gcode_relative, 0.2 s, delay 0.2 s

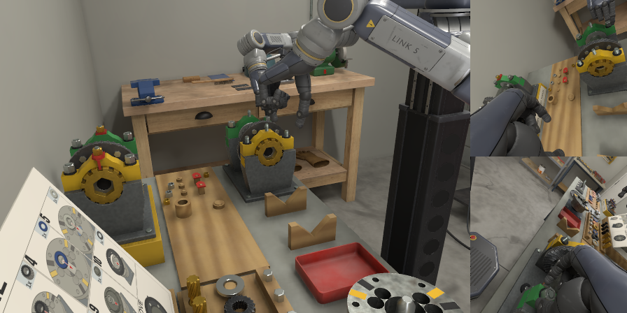R 310 -206 172, 0 0 -100, -3 100 0, 11, tips 15 28 125, 15 65 125, 6 44 74, -10 40 66, -22 39 59. L 437 201 290, 1 0 -100, -50 87 0, 27, tips 15 -17 124, 15 -76 125, 6 -43 74, -10 -40 66, -22 -39 60. Base. Camera 720 835 505, -25 -89 -39, -96 29 -5

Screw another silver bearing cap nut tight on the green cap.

T1 G91 G1 X0.3 Y0.0 Z0.3 A0.0 B0.1 C10.7 S10.7
T2 G91 G1 X0.0 Y0.0 Z0.0 A0.0 B0.0 C0.0 S27.2
